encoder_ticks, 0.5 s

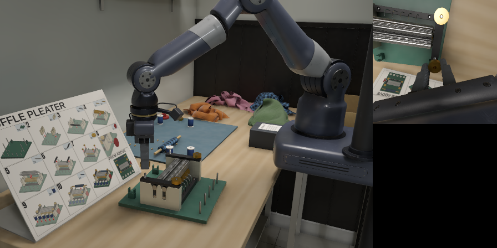R joints -46 57 64 0 59 -165, 447 406 136, 0 0 -100, -52 86 0, 25. Torso joints 578. Base. Camera 5 1119 510, 40 -87 -31, -91 -42 2
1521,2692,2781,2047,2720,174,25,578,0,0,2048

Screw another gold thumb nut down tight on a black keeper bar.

1521,2698,2785,2047,2705,175,0,578,0,0,2048
